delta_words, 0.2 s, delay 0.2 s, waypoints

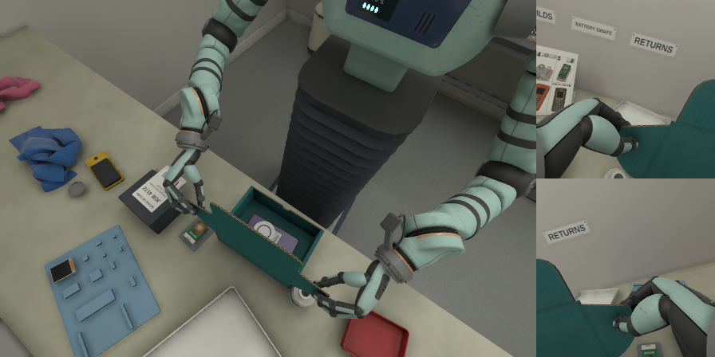R -112 473 184, 46 50 -73, -85 1 -53, 2, tips 13 31 105, 18 45 106, 4 47 106. L 115 474 37, -86 50 12, 14 -1 99, 2, tips 13 -32 105, 18 -46 106, 3 -47 107. Base. Camera 638, 5 88 47, 100 -6 0

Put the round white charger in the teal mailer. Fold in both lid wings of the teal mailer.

R right 0 tipaway 1 close 2t502515494i499491495m500496497 L right 0 tipaway 0 close 2t503478490i499514493m501508495 B501500500
